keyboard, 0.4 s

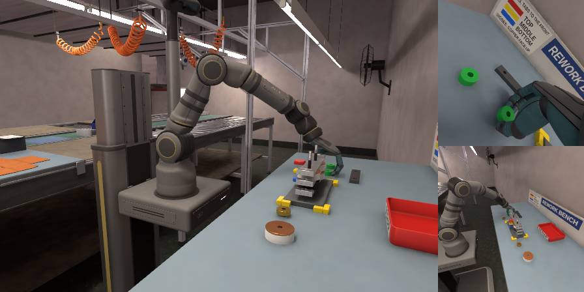R 355 246 851, 0 100 0, 88 0 -47, 24, tips 13 20 104, 18 57 105, 3 56 105. Base. Camera 258, 0 19 98, 100 0 0

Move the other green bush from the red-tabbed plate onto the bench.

> a3 r32 s4 z35 thumb 0 -17 0 index 0 17 0 middle 0 19 0
